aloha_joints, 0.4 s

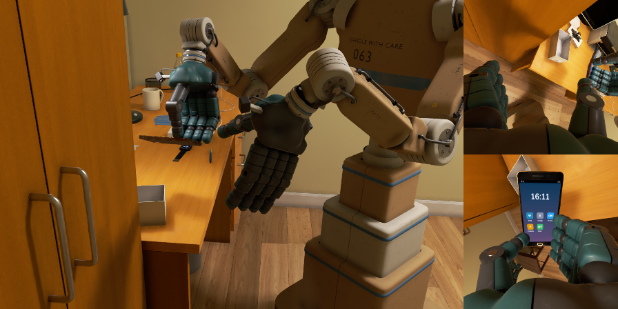R joints 35 24 102 -139 107 0, 609 -217 217, 35 29 -89, -83 -33 -44, 47, tips 0 -38 180, 43 35 184, 14 35 184, -14 35 184, -43 35 184. L joints 44 10 86 45 -97 103, 657 53 230, 28 -58 -77, -30 -81 50, 156, tips 0 96 181, 43 -93 183, 14 -93 183, -14 -93 183, -43 -93 183. Torso joints 509. Camera 1195 684 589, -59 -72 -38, -78 63 1
[0.765, 0.178, 1.500, 0.780, -1.687, 1.797, 1.00, 0.000, 0.096, 0.181, 0.043, -0.093, 0.183, 0.014, -0.093, 0.183, -0.014, -0.093, 0.183, -0.043, -0.093, 0.183, 0.607, 0.423, 1.788, -2.418, 1.860, 0.004, 0.30, 0.000, -0.038, 0.180, 0.043, 0.035, 0.184, 0.014, 0.035, 0.184, -0.014, 0.035, 0.184, -0.043, 0.035, 0.184, 0.509]

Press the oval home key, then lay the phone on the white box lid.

[0.763, 0.237, 1.506, 0.841, -1.697, 1.798, 1.00, 0.000, 0.096, 0.180, 0.043, -0.093, 0.183, 0.014, -0.093, 0.183, -0.014, -0.093, 0.183, -0.043, -0.093, 0.183, 0.469, 0.656, 1.882, -2.246, 1.839, 0.232, 0.20, 0.000, -0.011, 0.171, 0.043, 0.021, 0.181, 0.014, 0.021, 0.181, -0.014, 0.021, 0.181, -0.043, 0.021, 0.181, 0.509]
